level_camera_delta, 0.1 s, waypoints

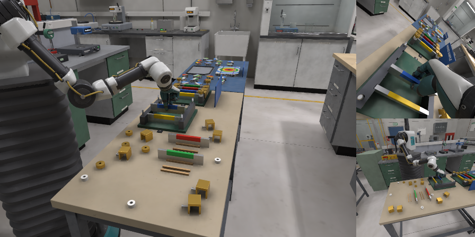R -57 457 1089, 0 100 3, 29 -3 96, 5, tips 15 36 124, 23 56 126, 6 56 125, -10 43 56, -22 42 51. Base. Camera 1381, -1 43 90, 100 1 0

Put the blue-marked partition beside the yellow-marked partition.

R501498500500500501495t501519493i498489496m500491495r500500500l500500500 B500499500
